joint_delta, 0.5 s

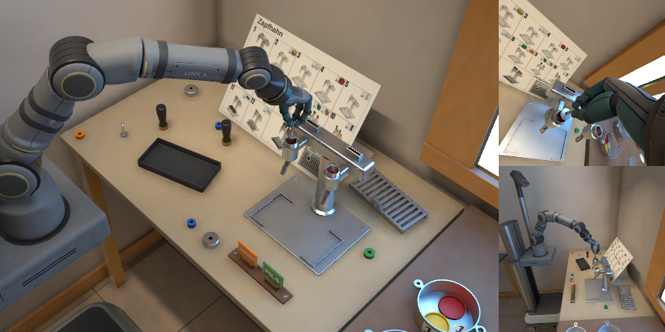R joints 34 30 5 76 9 38 -18, 564 -264 305, 0 0 -100, 95 -32 0, 0, tips 13 32 105, 20 44 105, 6 44 106. Torso joints 577. Base. Camera -179 -879 1198, 48 48 -73, 72 -70 1

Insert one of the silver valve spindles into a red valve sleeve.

R502506502514503481495500t500504498i499497499m500498499 B500500500
